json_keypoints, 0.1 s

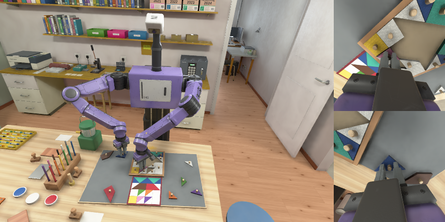R 269 -212 34, 0 0 -100, 71 -71 0, 23. L 390 -62 44, 0 -1 -100, -67 75 -1, 10. Base. Camera 1161 67 907, -86 1 -51, -1 100 4
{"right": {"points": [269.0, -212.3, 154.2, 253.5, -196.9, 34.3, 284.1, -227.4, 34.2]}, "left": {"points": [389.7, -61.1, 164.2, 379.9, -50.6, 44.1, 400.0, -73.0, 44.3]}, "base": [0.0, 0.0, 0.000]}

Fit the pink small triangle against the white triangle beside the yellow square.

{"right": {"points": [268.8, -212.3, 152.1, 253.5, -196.8, 32.1, 284.0, -227.3, 32.1]}, "left": {"points": [392.8, -63.1, 159.1, 383.9, -53.5, 39.0, 402.5, -74.3, 39.2]}}
